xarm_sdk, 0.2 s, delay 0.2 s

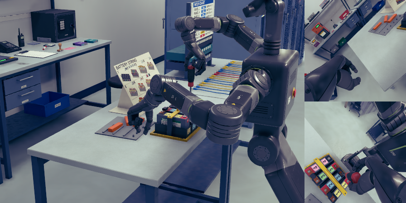R 377 -159 308, 30 8 -95, -92 -25 -31, 38, tips 15 20 125, 24 73 125, 7 73 125, -10 40 66, -21 39 60. L 366 371 201, 0 0 -100, -99 17 0, 6, tips 16 -32 124, 16 -62 126, 6 -43 74, -10 -40 66, -22 -39 59. Base. Camera -306 1658 792, 42 -85 -31, -90 -44 0
right.set_servo_cartesian([376.6, -158.9, 307.9, -161.7, 0.1, -74.9])
right.set_gripper_position(334)
right.move_thumb(15.3, 20.4, 124.5)
right.move_index(24.2, 73.0, 125.3)
right.move_middle(6.6, 73.1, 125.2)
right.move_ring(-9.8, 40.1, 66.0)
right.move_little(-21.1, 39.4, 59.6)
left.set_servo_cartesian([366.1, 371.3, 200.9, 179.9, -0.2, -99.5])
left.set_gripper_position(53)
left.move_thumb(15.5, -31.9, 124.0)
left.move_index(15.9, -62.5, 125.7)
left.move_middle(6.2, -43.3, 73.9)
left.move_ring(-9.8, -40.4, 65.6)
left.move_little(-21.6, -39.3, 59.5)
base.move(0.0, 0.0, 0.0)

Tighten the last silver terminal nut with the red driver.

right.set_servo_cartesian([376.3, -157.2, 308.5, -161.7, 0.0, -92.7])
right.set_gripper_position(224)
right.move_thumb(15.3, 25.3, 124.6)
right.move_index(24.0, 71.1, 125.3)
right.move_middle(6.6, 71.1, 125.3)
right.move_ring(-9.9, 40.1, 66.2)
right.move_little(-20.8, 39.4, 59.7)
left.set_servo_cartesian([366.2, 371.6, 200.9, 179.9, -0.2, -99.5])
left.set_gripper_position(55)
left.move_thumb(15.4, -31.7, 124.0)
left.move_index(15.8, -62.4, 125.7)
left.move_middle(6.1, -43.3, 74.0)
left.move_little(-21.1, -39.4, 58.8)
base.move(0.1, 0.1, 0.0)
